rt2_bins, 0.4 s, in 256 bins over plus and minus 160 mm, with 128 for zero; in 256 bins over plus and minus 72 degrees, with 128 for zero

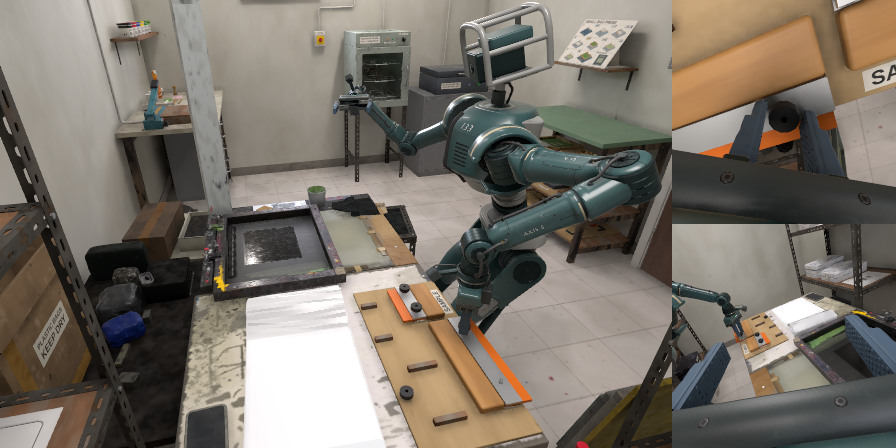R 467 -229 375, 7 100 -7, 100 -8 -5, 110. L 174 508 46, 0 1 -100, -30 -95 -1, 32. Base. Camera 406 1254 701, 7 -88 -47, -100 -7 -2

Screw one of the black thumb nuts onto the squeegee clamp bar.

0 128 128 128 128 128 128 0 128 128 128 128 128 73 205 128 128 128
